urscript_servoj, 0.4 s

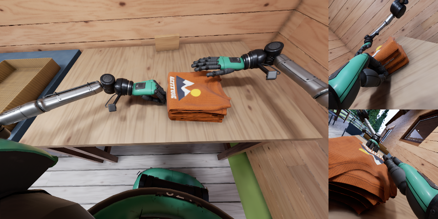R joints 75 36 -63 62 132 -76 -85, 577 -97 860, -5 49 -87, -9 87 49, 30, tips 56 103 75, 27 143 97, 4 154 102, -18 145 97, -40 123 85. L joints 47 68 -57 112 137 -36 -82, 447 99 826, 13 -54 -83, -18 81 -56, 0, tips 15 -48 123, 22 -54 126, 5 -50 125, -13 -46 122, -27 -49 109. Torso joints 187. Base. Head 11 46. Camera 161 16 1219, 53 14 -84, 20 -98 -4
servoj([1.3014, 0.6338, -1.1018, 1.0835, 2.3105, -1.3255, -1.4849]) # right
rq_move(176) # right
set_thumb([0.056, 0.103, 0.075]) # right
set_index([0.027, 0.143, 0.097]) # right
set_middle([0.004, 0.154, 0.102]) # right
set_ring([-0.018, 0.145, 0.097]) # right
set_little([-0.040, 0.123, 0.085]) # right
servoj([0.8211, 1.1809, -0.9985, 1.9541, 2.3942, -0.6337, -1.4242]) # left
rq_move(255) # left
set_thumb([0.015, -0.048, 0.123]) # left
set_index([0.022, -0.054, 0.126]) # left
set_middle([0.005, -0.050, 0.125]) # left
set_ring([-0.013, -0.046, 0.122]) # left
set_little([-0.027, -0.049, 0.109]) # left
set_torso([0.187])
set_base([0.000, 0.000, 0.0000])
set_head([0.2004, 0.8010])

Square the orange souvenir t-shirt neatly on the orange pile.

rq_move(175) # right
set_thumb([0.056, 0.104, 0.075]) # right
servoj([0.7952, 1.2242, -0.9658, 1.9639, 2.4378, -0.6583, -1.4552]) # left
set_thumb([0.018, -0.070, 0.111]) # left
set_index([0.020, -0.038, 0.119]) # left
set_middle([0.005, -0.044, 0.121]) # left
set_ring([-0.013, -0.050, 0.122]) # left
set_little([-0.027, -0.050, 0.109]) # left
set_base([0.000, 0.000, -0.0003])
